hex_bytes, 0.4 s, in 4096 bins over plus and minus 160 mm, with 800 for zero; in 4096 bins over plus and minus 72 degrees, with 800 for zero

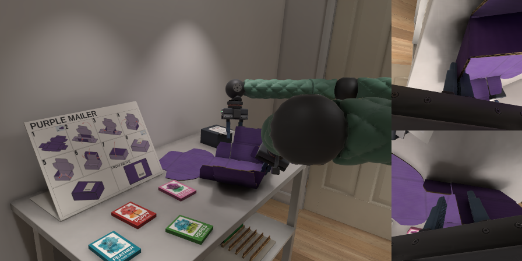R 185 428 1271, 1 95 -32, 99 3 12, 40. L 275 483 1036, -12 83 54, -89 -33 30, 3. Base. Camera 1347, 1 31 95, 100 -4 0

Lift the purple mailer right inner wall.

8A664A8286A27F142C5D17FD7D47F879C7FD83CFFF800800800
